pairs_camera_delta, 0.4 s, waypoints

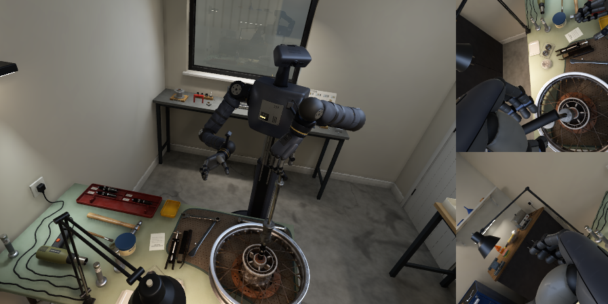R -50 91 1101, 24 62 -75, -97 6 -25, 78, tips 15 0 124, 21 93 126, 4 93 125, -12 94 122, -28 95 107. L 195 46 890, 23 76 61, 93 -36 11, 35, tips 16 -21 124, 21 -71 125, 4 -71 125, -12 -72 122, -28 -74 109. Base. Camera 1157, 11 -83 -54

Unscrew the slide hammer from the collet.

R: position x=+0 y=+0 z=+0 grip=+1 thumb thumb_x=+0 thumb_y=-1 thumb_z=+0 index index_x=+0 index_y=+0 index_z=+0 middle middle_x=+0 middle_y=+0 middle_z=+0 ring ring_x=+0 ring_y=+0 ring_z=+0 little little_x=+0 little_y=+0 little_z=+0 | L: position x=-2 y=+17 z=+12 rotation rx=-2.6 ry=+19.9 rz=+13.0 thumb thumb_x=+0 thumb_y=+0 thumb_z=+0 index index_x=+0 index_y=+1 index_z=+0 middle middle_x=+0 middle_y=+0 middle_z=+0 ring ring_x=+0 ring_y=+0 ring_z=+0 little little_x=+0 little_y=+0 little_z=+0 | base forward=+0 left=+0 turn_left=+0.0
